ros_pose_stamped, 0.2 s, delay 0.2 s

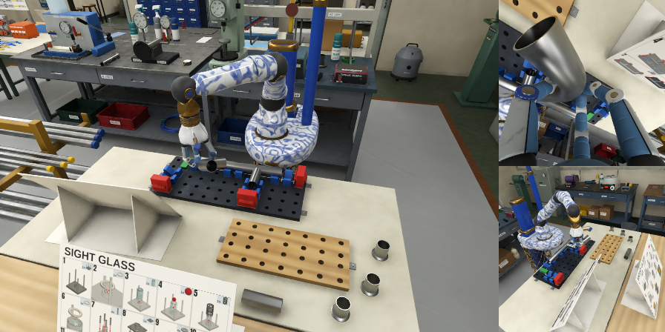R 563 -145 228, -1 4 -100, 3 -100 -4, 25, tips 0 -44 152, 9 2 146, -7 3 146. Base. Camera 1297 228 818, -77 -21 -60, -25 97 -1
pose: {position: {x: 0.5631, y: -0.1452, z: 0.2284}, orientation: {x: -1.000, y: -0.014, z: 0.003, w: 0.019}}
gripper: {position: 0.0246}
thumb: {thumb_x: 0.0000, thumb_y: -0.0435, thumb_z: 0.1515}
index: {index_x: 0.0093, index_y: 0.0017, index_z: 0.1462}
middle: {middle_x: -0.0074, middle_y: 0.0029, middle_z: 0.1463}
base: {forward: 0.0000, left: 0.0000, turn_left: 0.000}

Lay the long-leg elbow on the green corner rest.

pose: {position: {x: 0.5629, y: -0.1473, z: 0.2289}, orientation: {x: -1.000, y: -0.015, z: 0.003, w: 0.021}}
gripper: {position: 0.0099}
thumb: {thumb_x: 0.0000, thumb_y: -0.0202, thumb_z: 0.1470}
index: {index_x: -0.0004, index_y: -0.0126, index_z: 0.1372}
middle: {middle_x: 0.0014, middle_y: -0.0120, middle_z: 0.1374}
base: {forward: -0.0005, left: -0.0651, turn_left: -0.002}
